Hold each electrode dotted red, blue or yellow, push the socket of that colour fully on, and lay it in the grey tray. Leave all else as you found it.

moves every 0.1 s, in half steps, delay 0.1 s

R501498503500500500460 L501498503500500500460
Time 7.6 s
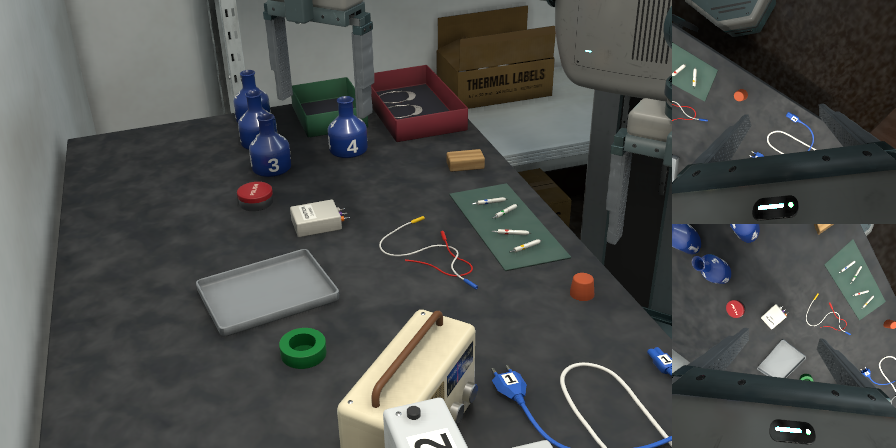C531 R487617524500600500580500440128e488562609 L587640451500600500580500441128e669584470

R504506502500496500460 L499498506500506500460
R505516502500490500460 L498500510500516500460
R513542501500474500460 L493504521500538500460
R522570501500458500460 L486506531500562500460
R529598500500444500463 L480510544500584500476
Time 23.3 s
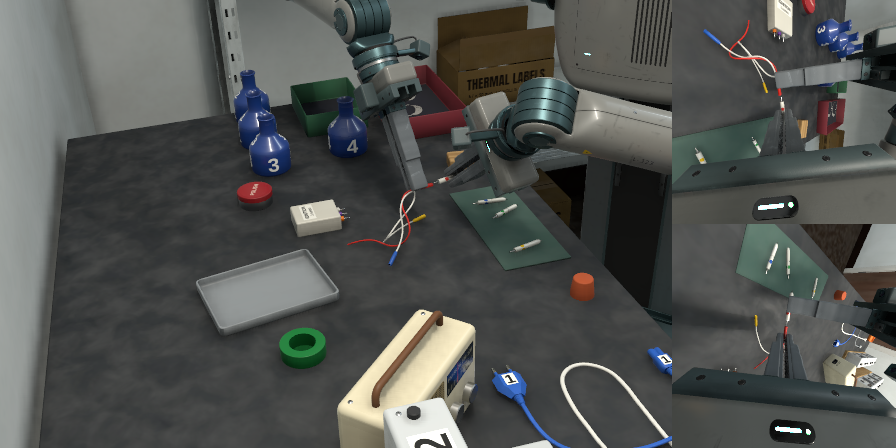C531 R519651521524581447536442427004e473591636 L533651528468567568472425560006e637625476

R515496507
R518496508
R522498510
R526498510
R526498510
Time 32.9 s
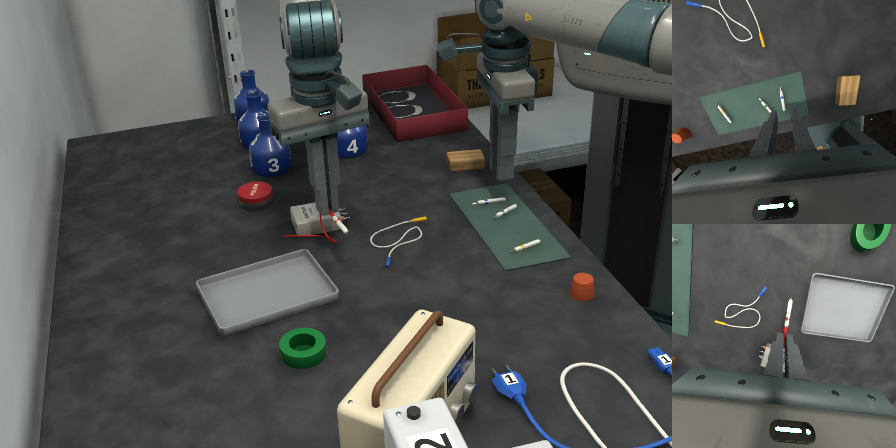C531 R486652512500600500407500462004e488575597 L553656537500600500488500599024e619592484

hold
hold
hold
hold
hold
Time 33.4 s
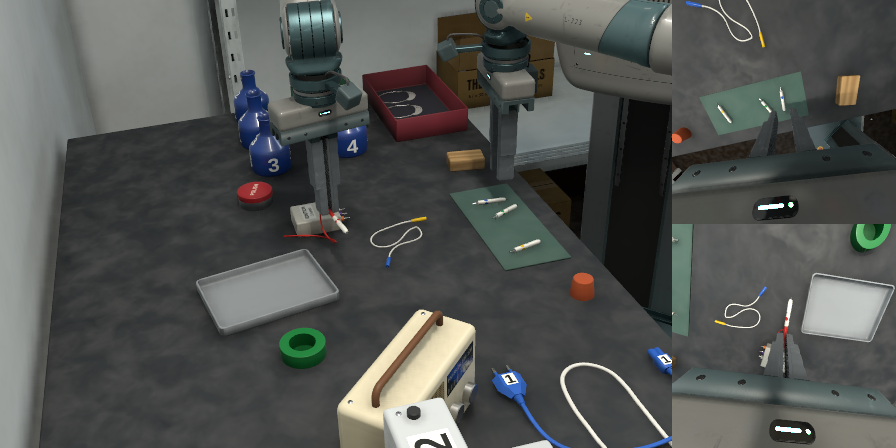C531 R486652512500600500407500462004e488575597 L553656537500600500488500599024e619592484

hold
R493500492499500502500
R480502482498500504500
R455508464497500507500
R435512446497500512500
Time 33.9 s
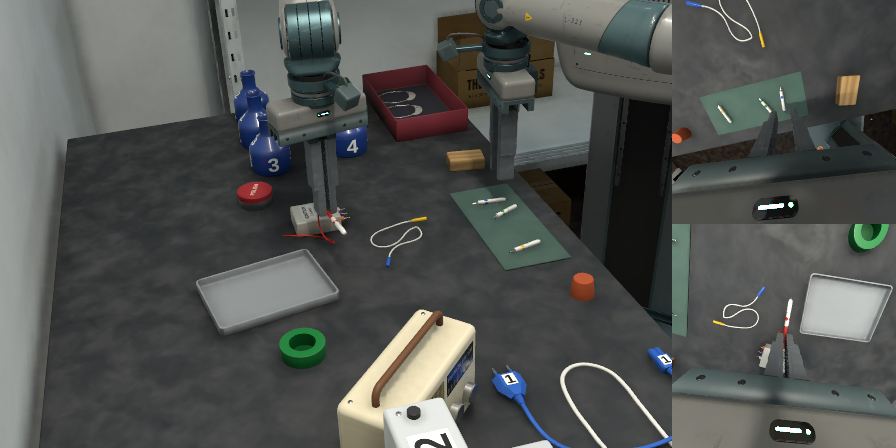C531 R484653511500600500407500462004e489576596 L553656537500600500488500599024e619592484

R415514431495500515500
R405518424494500517500
R405522424494500517500
R414528432495500515500
R437538451494500513500
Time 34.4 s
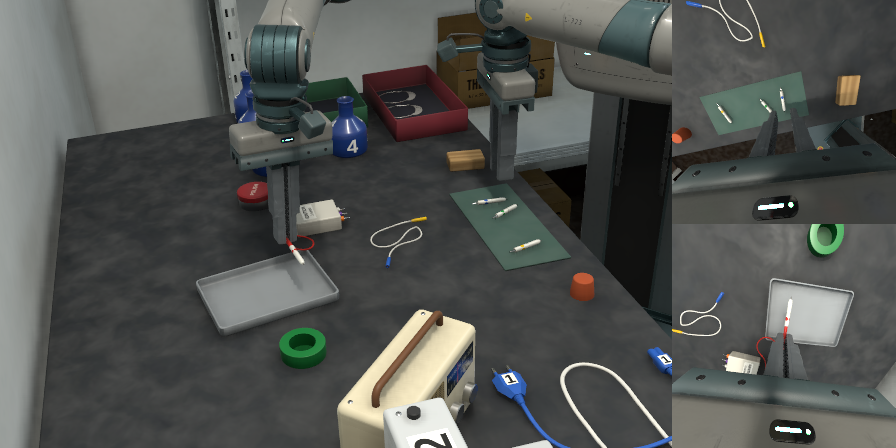C531 R466657497492600497408491463004e498585579 L553656537500600500488500599024e619591484

R461548469
R480548486 L504498502
R494542495
R500528500
R502518501
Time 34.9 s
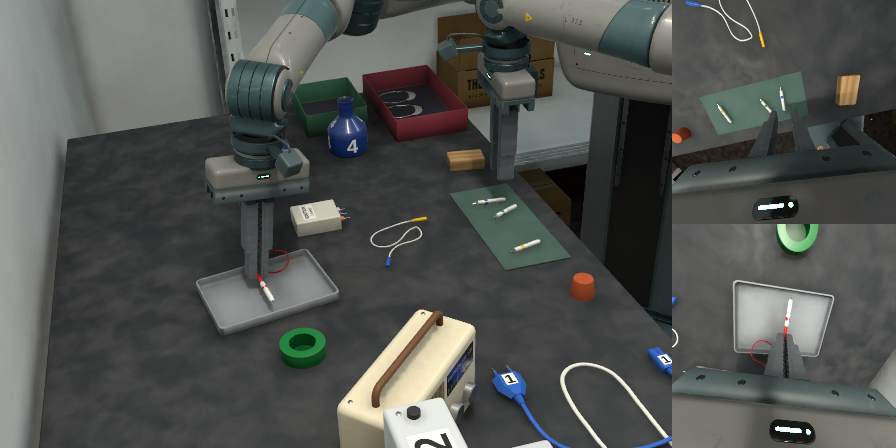C531 R459665491487599495408486463004e501592573 L553656537500600500488500599024e619591484

hold
hold
hold
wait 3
R505496504
hold
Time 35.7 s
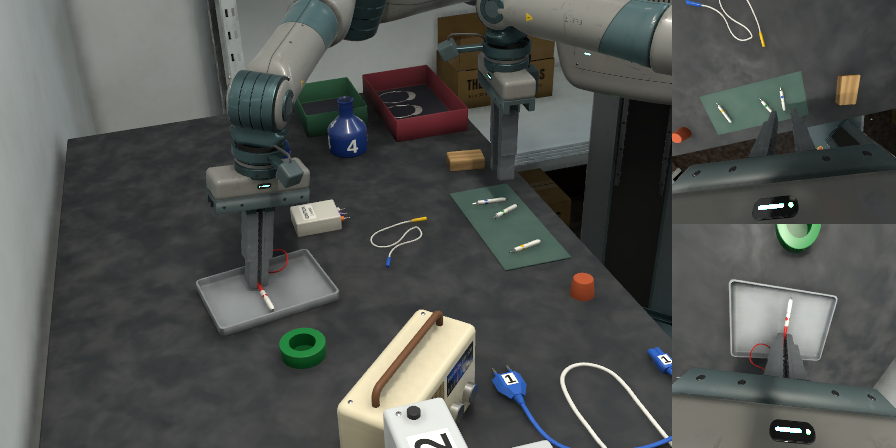C531 R459667491487599495408486463004e501594573 L553656537500600500488500599024e619591484

R504496506
hold
hold
hold
hold
R502498501500500500512 L500506500
